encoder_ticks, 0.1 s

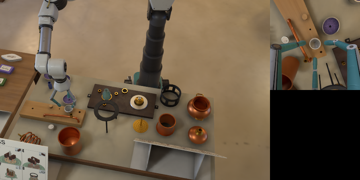R joints 46 70 -70 70 -96 64 65, 464 -535 124, 0 0 -100, -40 92 0, 66, tips 0 -39 199, 34 20 199, -34 20 199. Torso joints 486. Base. Camera 1339 -270 1365, -61 7 -79, 5 100 6
2571,2849,1251,2844,953,2782,2786,66,0,-39,199,34,20,199,-34,20,199,486,0,0,2048

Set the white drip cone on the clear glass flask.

2568,2846,1250,2841,951,2776,2786,66,0,-39,200,34,20,199,-34,20,199,486,0,0,2048
